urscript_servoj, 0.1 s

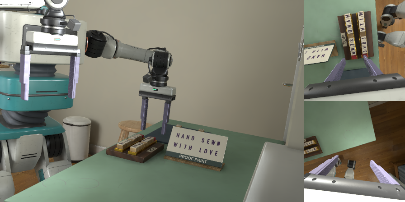R joints 110 37 -91 105 -71 96 -111, 417 -141 227, 0 0 -100, 0 -100 0, 128. L joints 64 72 -65 123 -97 93 -17, 369 321 73, 1 0 -100, -91 -42 -1, 72. Torso joints 302. Base. Camera 1331 -632 418, -71 68 -17, 68 73 11
servoj([1.9270, 0.6458, -1.5914, 1.8355, -1.2431, 1.6824, -1.9357]) # right
rq_move(0) # right
servoj([1.1151, 1.2650, -1.1426, 2.1398, -1.6917, 1.6301, -0.2926]) # left
rq_move(112) # left
set_torso([0.302])
set_base([0.000, 0.000, 0.0000])

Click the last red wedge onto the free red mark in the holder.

servoj([1.9267, 0.6463, -1.5915, 1.8352, -1.2435, 1.6821, -1.9367]) # right
servoj([1.2007, 1.2054, -1.0885, 2.1506, -1.6109, 1.7498, -0.2249]) # left
rq_move(36) # left
set_base([0.000, 0.000, -0.0002])
